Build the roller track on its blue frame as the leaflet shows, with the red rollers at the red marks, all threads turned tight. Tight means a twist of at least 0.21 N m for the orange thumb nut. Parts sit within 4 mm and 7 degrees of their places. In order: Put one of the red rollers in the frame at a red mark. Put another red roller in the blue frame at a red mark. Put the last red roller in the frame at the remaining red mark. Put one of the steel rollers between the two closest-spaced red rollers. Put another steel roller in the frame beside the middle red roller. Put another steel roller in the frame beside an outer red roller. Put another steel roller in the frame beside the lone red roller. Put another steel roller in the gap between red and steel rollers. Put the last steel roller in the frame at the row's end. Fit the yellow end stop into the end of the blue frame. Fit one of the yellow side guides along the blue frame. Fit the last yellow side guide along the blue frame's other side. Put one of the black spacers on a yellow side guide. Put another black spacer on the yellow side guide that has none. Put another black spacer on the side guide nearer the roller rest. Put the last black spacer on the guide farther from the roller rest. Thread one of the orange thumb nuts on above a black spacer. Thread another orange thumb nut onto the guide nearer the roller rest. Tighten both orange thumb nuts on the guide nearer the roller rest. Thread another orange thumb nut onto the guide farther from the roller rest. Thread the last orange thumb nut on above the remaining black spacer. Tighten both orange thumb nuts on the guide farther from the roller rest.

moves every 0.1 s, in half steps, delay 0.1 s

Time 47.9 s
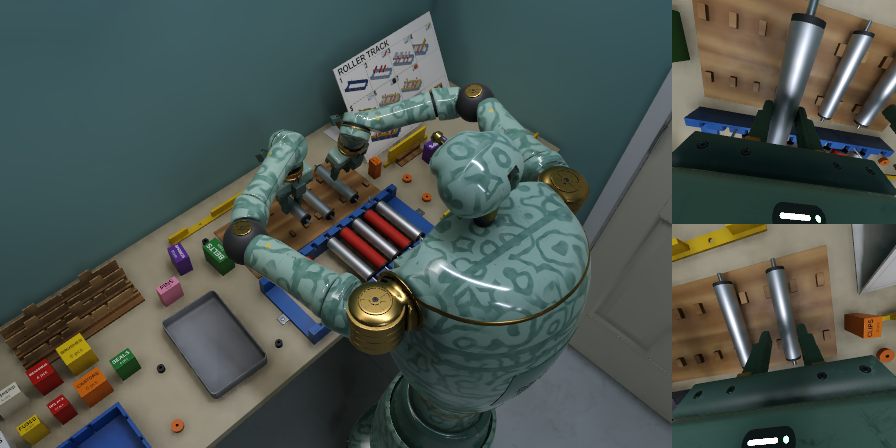C552 R508807531483597518573500568036e586731520 L477797492500600501574499567031e458740420

L534496395
L534498395
L534500395497498500500
L532498396
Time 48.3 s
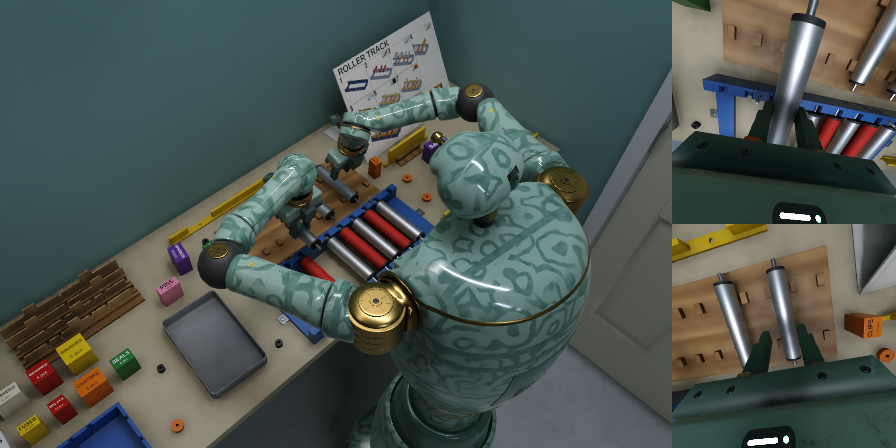C552 R508807531483597519573500568036e586731520 L484796469500600502574499568031e450738404

L532498396
L532498399499498498500
L528498414
L523498433
